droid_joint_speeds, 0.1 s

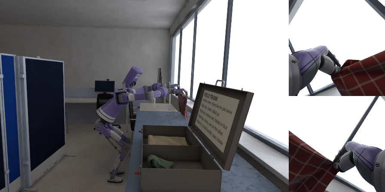R joints 135 25 -90 71 20 -49 76, 812 -104 284, 74 -2 -67, 67 -2 74, 0, tips 16 42 122, 21 55 125, 4 54 124, -13 51 122. L joints 138 36 -89 78 20 -56 75, 794 211 318, 75 15 -65, -64 -13 -76, 0, tips 15 -43 124, 22 -54 125, 4 -53 125, -13 -48 122. Torso joints 284. Base. Camera 307 -2294 543, 1 99 -12, 100 -1 3

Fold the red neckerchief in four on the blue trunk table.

[0.11, 0.21, -0.20, 0.50, 0.27, -0.31, 0.08, 0.99, 0.000, 0.000, 0.000, 0.000, 0.000, 0.000, 0.000, 0.000, 0.000, 0.000, 0.000, 0.000, -0.01, 0.24, -0.01, 0.53, 0.20, -0.32, 0.00, 1.00, 0.000, 0.000, 0.000, 0.000, 0.000, 0.000, 0.000, 0.000, 0.000, 0.000, 0.000, 0.000, 0.000, 0.000, 0.000, 0.00]
